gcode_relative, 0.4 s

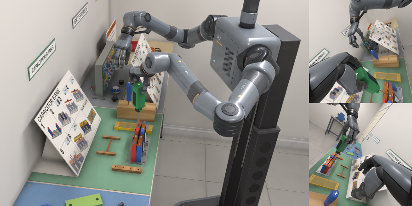R 500 -266 301, 11 18 -98, 56 80 21, 59, tips 17 9 124, 27 84 125, 6 84 125, -13 40 66. L 476 -25 302, 5 -13 -99, -34 93 -14, 36, tips 16 -20 123, 26 -72 124, 6 -72 125, -14 -43 56. Base. Camera 799 1281 1056, -25 -82 -52, -97 25 6

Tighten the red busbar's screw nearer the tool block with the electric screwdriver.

T1 G91 G1 X0.0 Y0.0 Z0.0 A0.0 B0.0 C0.0 S58.9
T2 G91 G1 X0.4 Y-0.2 Z-0.4 A0.0 B0.0 C0.0 S20.3
